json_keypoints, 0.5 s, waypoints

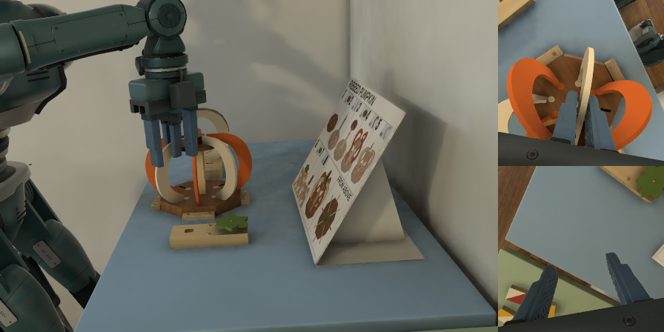R 440 -377 229, 0 0 -100, 70 71 0, 58. L 391 -36 142, 0 0 -100, -71 70 0, 11. Base. Camera 558 -1210 455, 0 96 -29, 100 -1 -6
{"right": {"points": [439.8, -377.3, 348.6, 412.8, -404.5, 228.4, 467.4, -349.1, 228.8]}, "left": {"points": [390.6, -36.5, 262.0, 379.8, -25.5, 142.0, 401.6, -47.0, 142.0]}, "base": [0.0, 0.0, 0.000]}

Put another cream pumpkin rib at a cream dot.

{"left": {"points": [390.7, -36.3, 267.5, 374.9, -20.7, 147.5, 406.5, -51.9, 147.5]}, "base": [-0.1, 0.1, 0.000]}
